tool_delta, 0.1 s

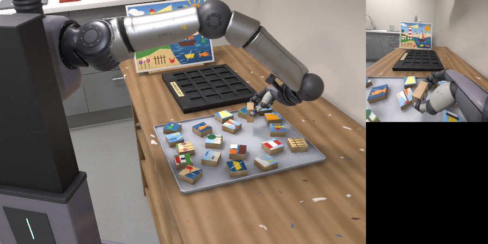R 177 528 961, -70 71 10, 15 0 99, 40, tips 13 13 104, 20 67 105, 5 66 105, -9 35 49. Base. Camera 610, -3 51 86, 100 5 0

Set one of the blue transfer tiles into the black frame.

R503500499498498500484t501518497i499492499m500491498r500500500
